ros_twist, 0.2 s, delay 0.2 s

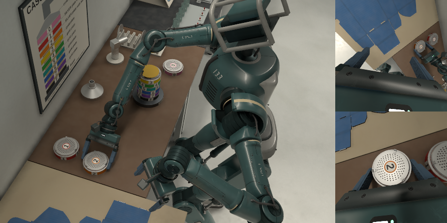R 529 192 778, 25 67 -70, 94 -34 0, 97. L 335 447 1014, 36 -8 -93, 45 -86 25, 110. Base. Camera 344 1127 2141, -4 -67 -74, -100 -3 9

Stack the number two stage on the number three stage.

right_twist: {linear: {x: -0.002, y: -0.006, z: 0.065}, angular: {x: 0.01, y: 0.00, z: 0.05}}
right_gripper: {position: 0.088}
left_twist: {linear: {x: 0.000, y: 0.000, z: 0.000}, angular: {x: 0.00, y: 0.00, z: 0.00}}
left_gripper: {position: 0.110}
cmd_vel: {linear: {x: 0.000, y: 0.000}, angular: {z: 0.00}}
